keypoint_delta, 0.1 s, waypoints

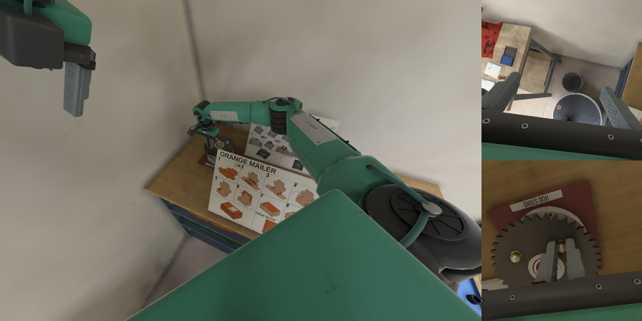R -163 600 633, 1 100 0, -88 1 48, 12. L -248 95 152, -56 80 -21, 25 40 88, 110. Base. Head -30 49. Camera 714, 0 75 66, 100 0 0

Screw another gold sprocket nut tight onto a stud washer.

R501499499484501493511501509 L500500500 B500500500 E501500
